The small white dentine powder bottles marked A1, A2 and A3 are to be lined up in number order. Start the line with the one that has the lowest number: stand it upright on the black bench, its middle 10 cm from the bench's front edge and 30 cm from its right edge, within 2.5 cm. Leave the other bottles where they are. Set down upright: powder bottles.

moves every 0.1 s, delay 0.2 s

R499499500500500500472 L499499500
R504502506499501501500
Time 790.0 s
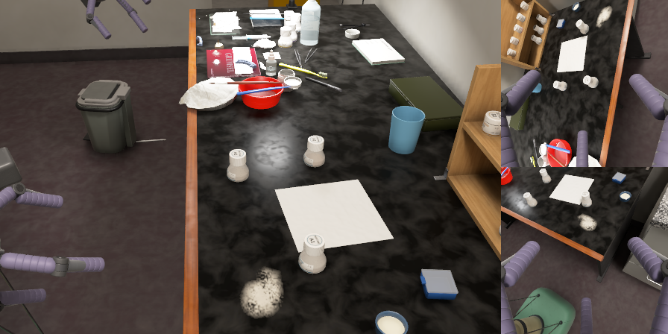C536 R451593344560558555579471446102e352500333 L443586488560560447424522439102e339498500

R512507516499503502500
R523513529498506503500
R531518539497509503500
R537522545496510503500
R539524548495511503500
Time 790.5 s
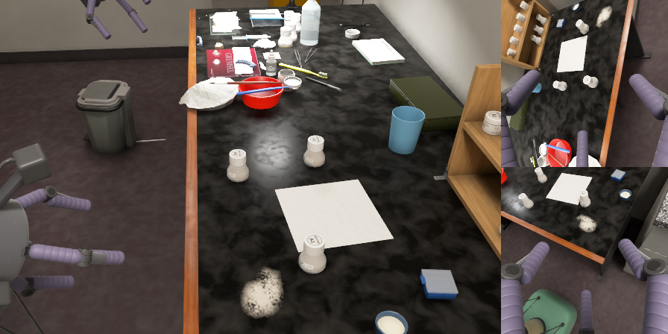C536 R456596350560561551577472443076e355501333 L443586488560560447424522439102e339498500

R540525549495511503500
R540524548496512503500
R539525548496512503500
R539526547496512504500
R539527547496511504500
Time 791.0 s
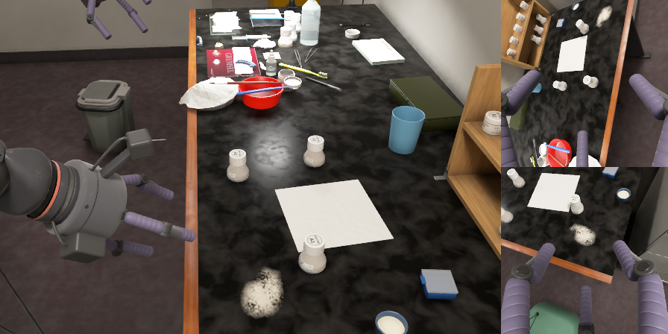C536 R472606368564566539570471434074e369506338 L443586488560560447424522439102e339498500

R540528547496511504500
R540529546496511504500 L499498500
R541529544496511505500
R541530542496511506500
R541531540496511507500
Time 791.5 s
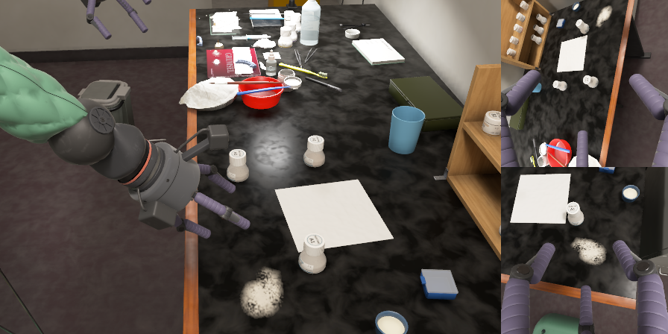C536 R491620390564573523559472424074e387519351 L443586489560560447424522439102e339498500

R538533536496511508500
R535532530496510508500
R529530523496508508500
R523526515496507507500
R515519507
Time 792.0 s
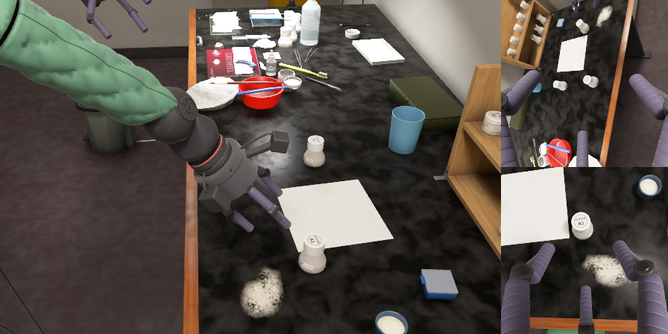C536 R508635406557582508550473418074e408531368 L443586489560560447424522439102e338498500

R508510502499502502500
hold
hold
hold
hold
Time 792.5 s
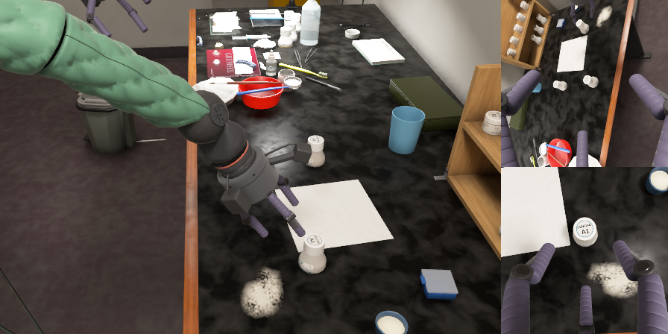C536 R513641409553585503547474416074e416540375 L443586489560560447424522439102e338498500

hold
hold
R498497499
hold
R498497499
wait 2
R505507499
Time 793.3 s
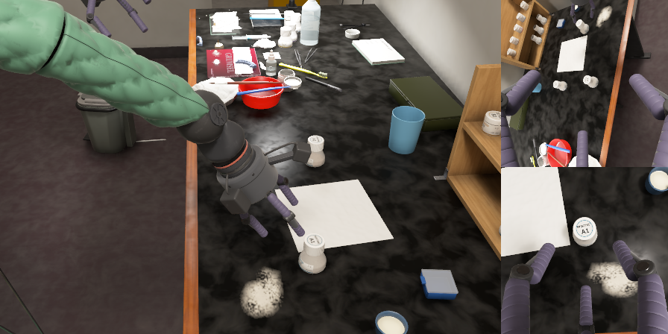C536 R513641409553585503547474416074e416540374 L443586489560560447424522439102e338498500

R511516498500501500500
R517526498
R520529498
R519528498
R516524498
R512517499
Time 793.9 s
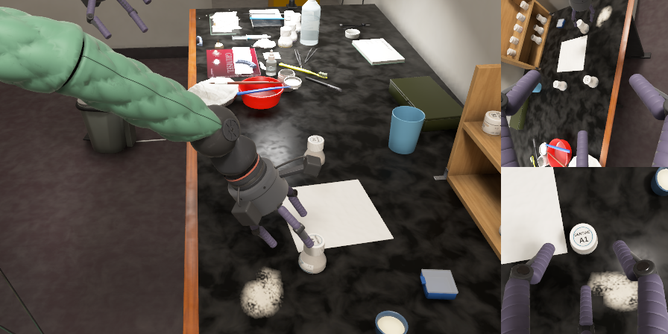C536 R517647409553585503547474416074e420548376 L443586489560560447424522439102e338498500

R508512499
R504506499
R501502499
hold
hold
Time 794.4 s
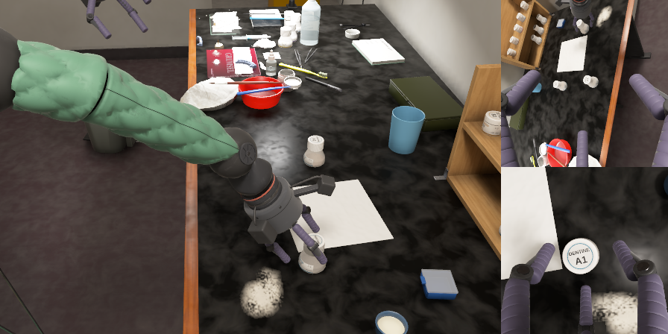C536 R524657408553585503547474416074e424557378 L443586489560560447424522439102e338498500

R499498499500500500460
R499498499500500500460
R499498499500500500460
hold
R499499499500500500465
hold
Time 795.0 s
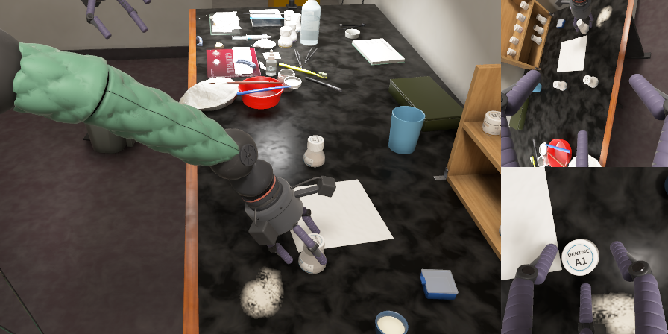C536 R524657408553585503547474416061e424557378 L443586489560560447424522439102e338498500

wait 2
R498498500
R498494500
R498488500
R497479501
R495473502
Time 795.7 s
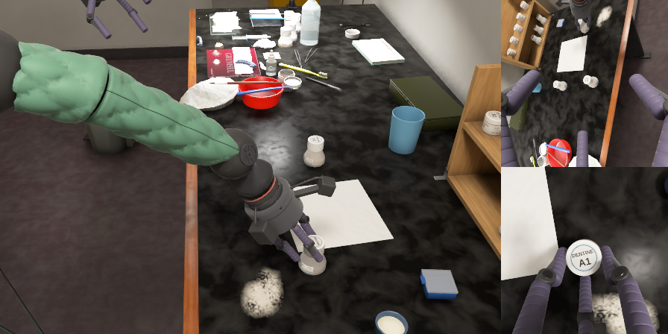C536 R524657408553585503547474416041e424557378 L443586489560560447424522439102e338498500

R492475504
R491480505
R492488504
hold
hold
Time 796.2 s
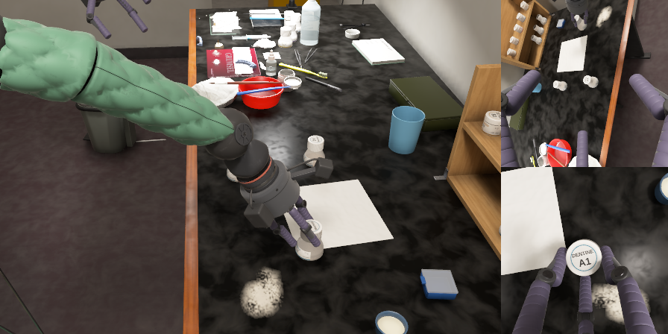C536 R522648410553585503547474416041e422550378 L443586489560560447424522439102e338498500

hold
R490497506500497500500
R480495513500494500500
R467493523500490499500
R459493529500488499500e483482504
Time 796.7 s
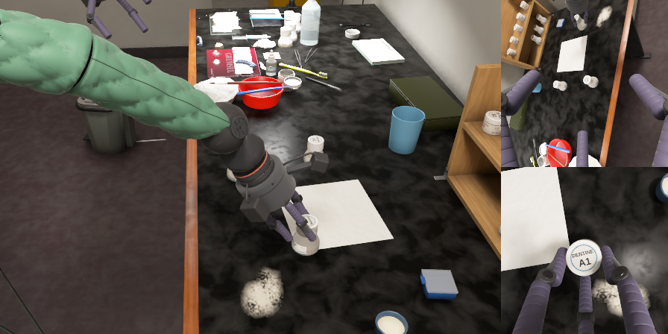C536 R520647411552585504548474416041e421548378 L443586489560560447424522439102e338498500

R454495532500486500500e482483505
R454499532500486501500
R457504529500486501500
R462511525500488500500
R472517519501491500500
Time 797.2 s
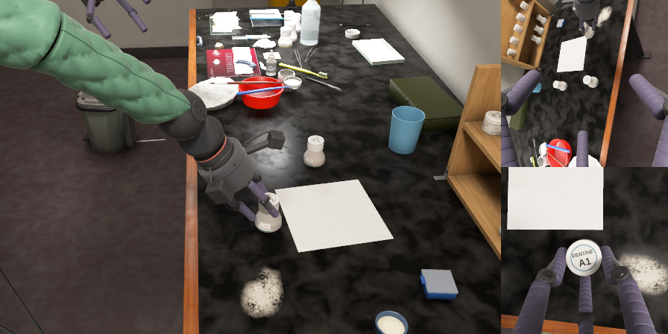C536 R503645424552585513563473427041e414540379 L443586489560560447424522439102e338498500

R481522512
R490522506
R494520502500499500500
R497514500
R498509499
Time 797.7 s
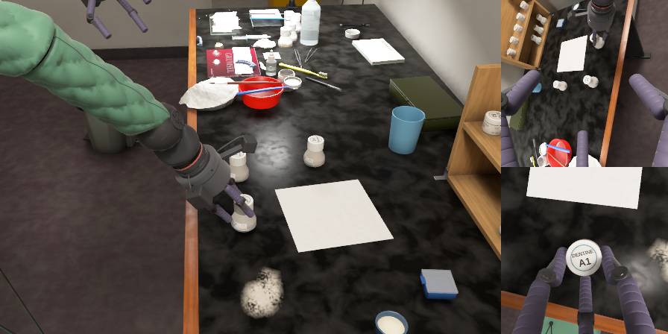C536 R493653431550585518570474433041e411542381 L443586489560560447424522439102e339498500

R499504499
hold
hold
R499501499500500500532
hold
hold
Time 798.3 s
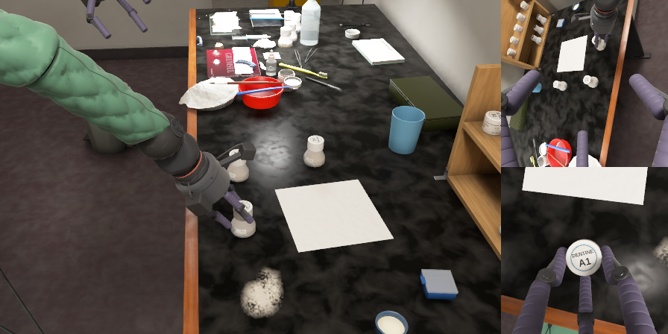C536 R493657431550585518570473434041e411545382 L443586489560560447424522439102e338498500

hold
hold
hold
R498497499
R496492498
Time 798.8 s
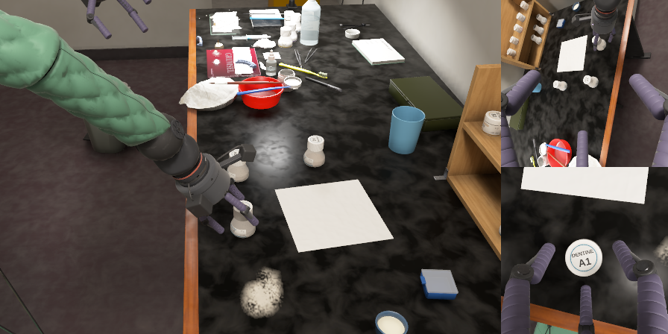C536 R493658431550585518570473434073e411546382 L443586489560560447424522439102e339498500

R492486496
R487475494
R481467493
R478459491
R475454491
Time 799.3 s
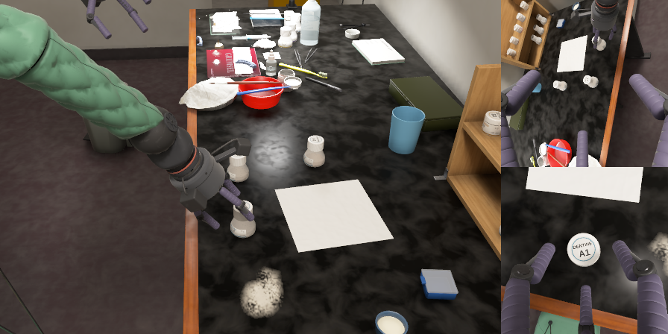C536 R490652430550585518570473434073e409542381 L443586489560560447424522439102e338498500

R477454491
R479458492
R482466493
R486472495
R491482496
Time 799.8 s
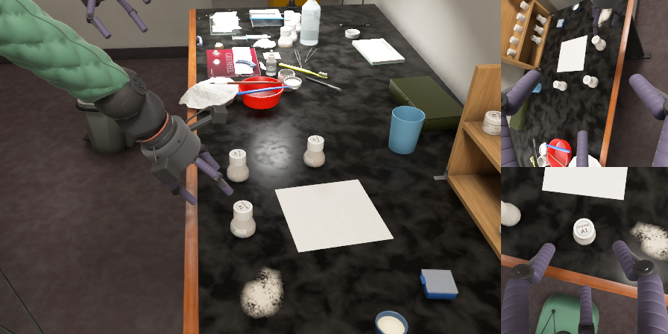C536 R481634427550584518570473434073e400526375 L443586489560560447424522439102e339498500

hold
hold
hold
hold
hold
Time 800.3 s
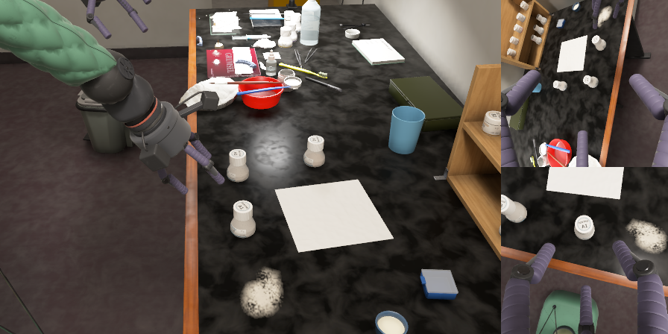C536 R478629426550585518570473434073e396520373 L443586489560560447424522439102e339498500

hold
hold
hold
hold
hold
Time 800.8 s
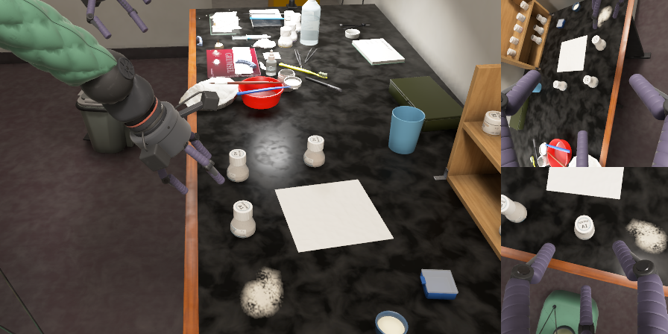C536 R478629426550585518570473434073e396520373 L443586489560560447424522439102e339498500

hold
hold
hold
hold
hold
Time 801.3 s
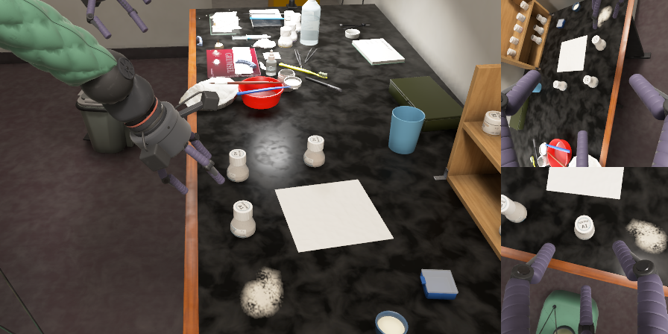C536 R478629426550585518570473434073e396520373 L443586489560560447424522439102e339498500

done
